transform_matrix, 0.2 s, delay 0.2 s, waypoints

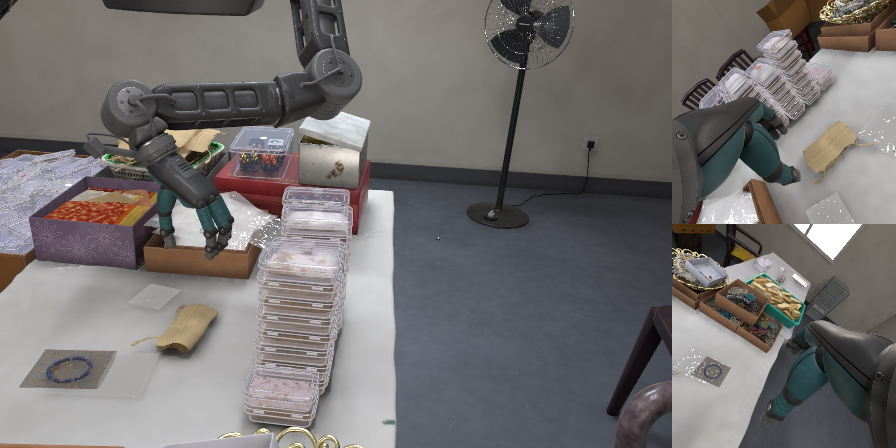R 605 -105 366, 0 0 -100, 100 0 0, 96, tips 15 -12 123, 21 106 124, 4 106 125, -13 107 122. L 511 149 125, 1 0 -100, -29 -96 0, 58, tips 15 -11 125, 21 -85 126, 4 -84 126, -12 -84 122. Camera 1330 423 565, -90 -5 -43, -8 100 4
right matrix: -0.001 1.000 0.000 0.605 1.000 0.001 0.001 -0.105 0.001 0.000 -1.000 0.366; gripper: 0.096; thumb: 0.015 -0.012 0.123; index: 0.021 0.106 0.124; middle: 0.004 0.106 0.125; ring: -0.013 0.107 0.122
left matrix: 0.958 -0.286 0.010 0.511 -0.286 -0.958 0.000 0.149 0.009 -0.003 -1.000 0.125; gripper: 0.058; thumb: 0.015 -0.011 0.125; index: 0.021 -0.085 0.126; middle: 0.004 -0.084 0.126; ring: -0.012 -0.084 0.122

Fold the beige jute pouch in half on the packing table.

right matrix: -0.001 1.000 0.000 0.606 1.000 0.001 0.000 -0.106 0.000 0.000 -1.000 0.366
left matrix: 0.897 -0.443 0.007 0.469 -0.443 -0.897 0.001 0.134 0.006 -0.004 -1.000 0.174; gripper: 0.096; thumb: 0.015 0.012 0.123; index: 0.021 -0.105 0.124; middle: 0.004 -0.106 0.125; ring: -0.012 -0.106 0.121
